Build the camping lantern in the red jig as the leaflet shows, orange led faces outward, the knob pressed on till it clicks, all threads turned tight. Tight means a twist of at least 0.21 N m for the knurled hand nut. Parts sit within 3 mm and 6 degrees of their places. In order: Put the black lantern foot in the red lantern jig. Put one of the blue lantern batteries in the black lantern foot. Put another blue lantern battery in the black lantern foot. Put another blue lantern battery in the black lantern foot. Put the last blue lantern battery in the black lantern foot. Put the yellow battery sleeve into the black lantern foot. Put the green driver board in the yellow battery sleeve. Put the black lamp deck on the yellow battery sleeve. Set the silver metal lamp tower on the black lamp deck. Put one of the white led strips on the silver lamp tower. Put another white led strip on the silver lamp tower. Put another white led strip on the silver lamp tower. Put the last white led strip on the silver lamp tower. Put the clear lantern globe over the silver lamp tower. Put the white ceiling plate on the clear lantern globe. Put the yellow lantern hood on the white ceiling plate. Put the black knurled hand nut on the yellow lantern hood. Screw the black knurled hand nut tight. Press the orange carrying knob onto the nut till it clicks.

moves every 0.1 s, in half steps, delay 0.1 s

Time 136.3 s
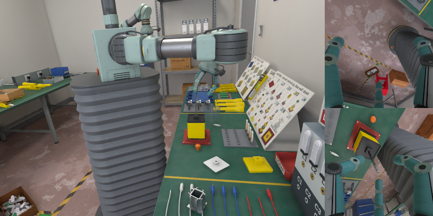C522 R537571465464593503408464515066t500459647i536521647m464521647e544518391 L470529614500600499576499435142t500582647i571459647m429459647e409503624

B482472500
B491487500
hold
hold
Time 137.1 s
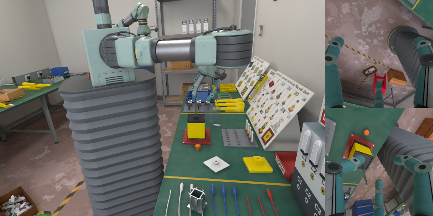C522 R534571452464593503408464515066t500459647i536521647m464521647e542518379 L467529601500600499576500435142t500582647i571459647m429459647e405503611

hold
hold
hold
hold
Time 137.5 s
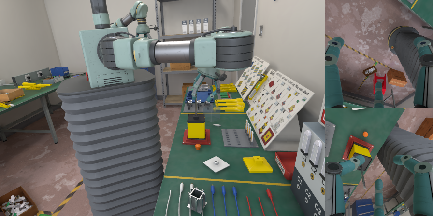C522 R533571449464593504408464515066t500459647i536521647m464521647e542518378 L466528598500600500576500435142t500582647i571459647m429459647e405503610

hold
hold
R494482479498506496500
R490470459495510491500
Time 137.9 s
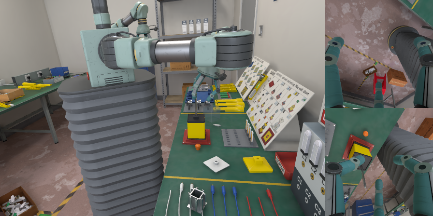C522 R533571450464593504408464515066t500459647i536521647m464521647e542518378 L467529600500600500576500435142t500582647i571459647m429459647e405503611

R480470419493516487500
R472486384492520483500
R465506355492522483500
R462522343492522483500
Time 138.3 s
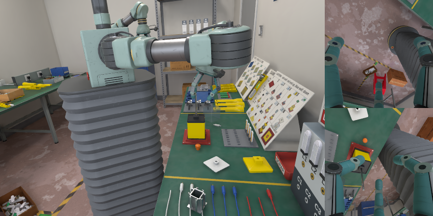C522 R531567440470595503408470523066t500459647i536521647m464521647e536516368 L467529599500600500576500435142t500582647i571459647m429459647e405503610

R463534339492522483500
R463544341494522483500
R464552345494520483500
R464558349494520485500
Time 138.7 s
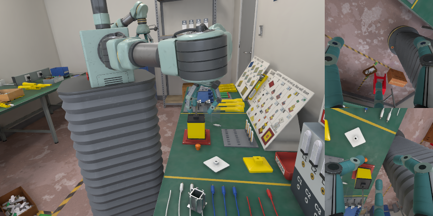C522 R526572414480598503409480536066t500459647i536521647m464521647e514517346 L466528599500600500576500435142t500582647i571459647m429459647e405503610

R463568353494520485500
R465578359494520485500e339500445
R466592368494520483500e355498462
R470604380496518483500e378500477
